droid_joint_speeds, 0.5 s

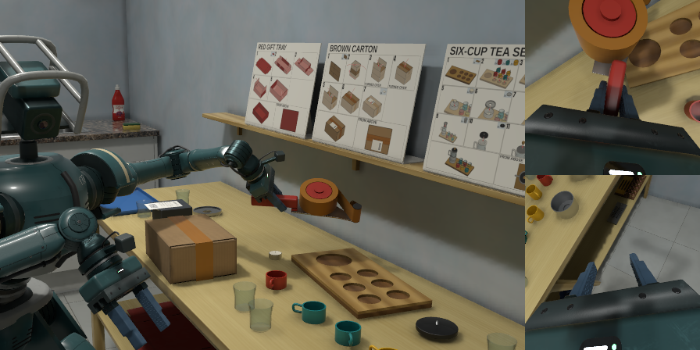R joints 84 64 -72 124 -121 80 59, 508 -258 158, 67 -1 -74, -1 -100 0, 60. L joints 61 87 -47 115 -127 94 31, 436 529 174, 41 53 -74, 28 -84 -46, 22. Torso joints 264. Base. Camera 1024 -1026 616, -38 90 -21, 92 39 1

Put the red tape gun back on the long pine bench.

[0.00, 0.00, 0.00, 0.00, 0.00, 0.00, 0.00, 0.46, -0.08, -0.17, -0.03, -0.10, -0.21, 0.48, 0.94, 1.00, 0.000, 0.000, 0.000, 0.000]
